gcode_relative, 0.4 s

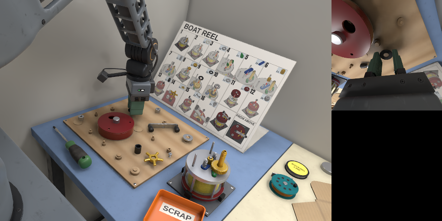R 555 189 33, 0 0 -100, 55 83 0, 28. Base. Camera 58 -277 455, 70 49 -52, 64 -75 15

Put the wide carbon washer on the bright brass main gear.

G91 G1 X-12.7 Y-61.3 Z40.0 A0.0 B-0.3 C-8.8 S24.9
